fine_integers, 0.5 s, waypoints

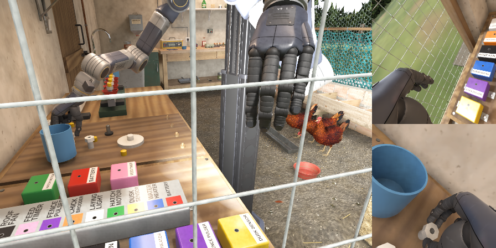R 579 -26 900, 0 -1 -100, 99 -14 0, 23, tips 15 28 124, 23 66 125, 6 67 125, -10 40 64, -21 39 58. L 322 552 1109, 0 0 -100, -77 -64 0, 96, tips 15 12 123, 21 -106 124, 4 -106 125, -13 -107 122, -28 -104 102. Base. Camera 578 801 1221, -43 -82 -38, -88 47 -2
57924,-2561,90006,23719,20545,-93,2311,1500,2839,12377,2346,6639,12530,600,6660,12494,-981,4022,6363,-2097,3909,5761,32219,55215,110942,28445,-13295,-32,9600,1505,1199,12309,2110,-10565,12424,401,-10619,12530,-1254,-10691,12154,-2814,-10436,10222,0,0,0

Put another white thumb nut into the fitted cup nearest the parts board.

56673,-10266,94852,19371,24700,-57,811,1679,4018,12129,2246,5939,12330,600,6068,12296,-966,4006,5790,-2051,3915,5307,32247,55146,110972,28450,-13297,-34,9600,1505,1198,12309,2110,-10565,12424,401,-10619,12530,-1254,-10691,12154,-2815,-10436,10223,-25,-43,0
